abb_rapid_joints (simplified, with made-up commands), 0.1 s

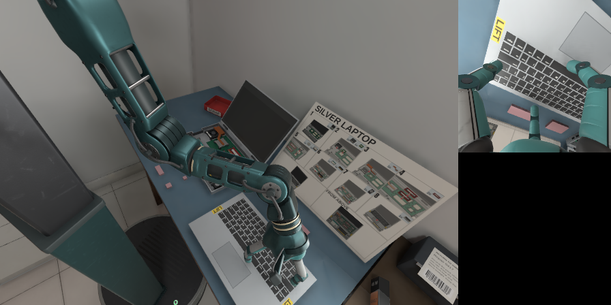R joints 83 15 80 -25 -60 -142, 95 -456 853, -2 -4 -100, 42 91 -4, 120, tips 0 -68 153, 59 34 153, -59 34 153. Torso joints 777. Base. Camera -140 -401 1419, 63 29 -72, 49 -87 8
MoveAbsJ [82.7,15.0,80.3,-24.7,-60.0,-142.2], v10, fine, tool0;
g_MoveTo 119.9;
Set_thumb [0.0,-68.1,152.6];
Set_index [59.1,34.1,152.6];
Set_middle [-59.2,34.2,153.0];
Set_torso [776.9];
Set_base [0.0,0.0,0.0];

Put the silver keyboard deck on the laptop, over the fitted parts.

MoveAbsJ [82.6,15.1,77.9,-25.4,-57.8,-140.9], v100, fine, tool0;
g_MoveTo 120.1;
Set_thumb [0.0,-68.3,152.6];
Set_index [59.3,34.4,152.6];
Set_middle [-59.4,34.5,152.9];
Set_base [0.1,0.0,0.0];
